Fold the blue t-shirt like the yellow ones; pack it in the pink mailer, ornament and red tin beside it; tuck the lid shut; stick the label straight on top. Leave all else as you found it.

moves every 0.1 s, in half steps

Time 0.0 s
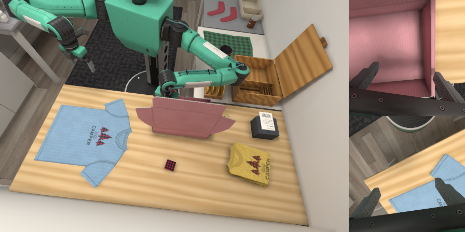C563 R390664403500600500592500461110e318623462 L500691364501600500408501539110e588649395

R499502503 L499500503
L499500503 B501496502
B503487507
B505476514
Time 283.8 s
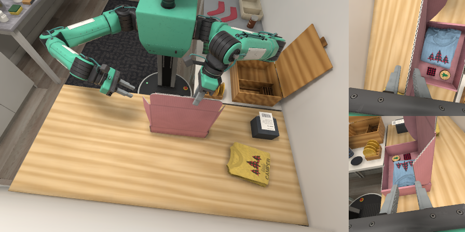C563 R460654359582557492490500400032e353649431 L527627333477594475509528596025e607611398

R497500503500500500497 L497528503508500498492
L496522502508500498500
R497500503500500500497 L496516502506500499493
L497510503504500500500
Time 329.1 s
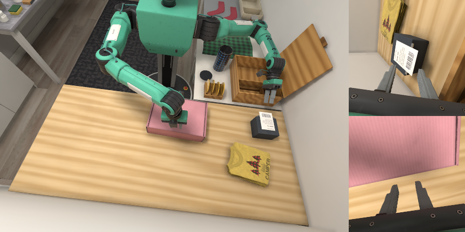C563 R512680328514599498598486485034e431636392 L647686373493557418505582557043e650665512

Re528496498 Le507474486
Re528492498 Le507470486
R498502505e530492497 Le505466487
Re527490496 Le507462486
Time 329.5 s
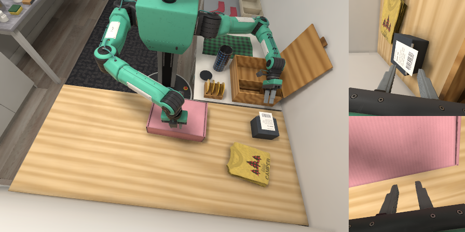C563 R512680328514599498598486485034e431633391 L646686372493557418505582557043e650659512

Re530490497 L497500503e507460486
Re530490499 Le508460483
Re530490499 Le507462481
Re530488499 Le506460480
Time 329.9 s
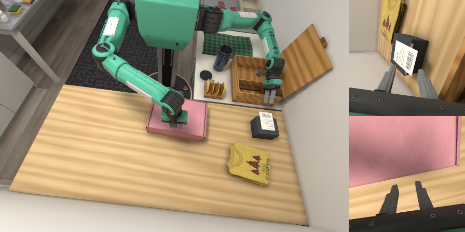C563 R512680328514599498598486485034e430629391 L646686372493558419505582557043e650652512

Re530486499 Le508454479
Re530486499 Le510452478
Re533486500 L497500503e509456476
Re533486500 Le511456475
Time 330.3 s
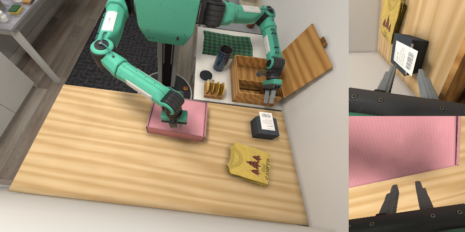C563 R512680328514599498598486485034e430625391 L646686372493557418505582557043e650643512

Re533486500 Le510456473
Re534488502 L497500503e511456471
Re536486501 Le511454471
Re536484501 Le512454468
